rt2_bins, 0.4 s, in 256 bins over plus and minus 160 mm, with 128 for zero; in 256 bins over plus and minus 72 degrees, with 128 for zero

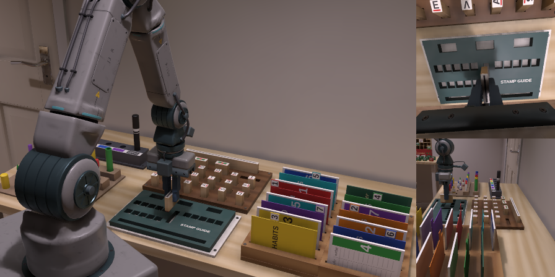R 412 133 883, 0 0 -100, 41 -91 0, 11. Base. Camera -272 -719 1532, 63 66 -41, 73 -69 1

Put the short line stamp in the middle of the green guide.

0 126 128 111 128 128 127 238 128 128 128
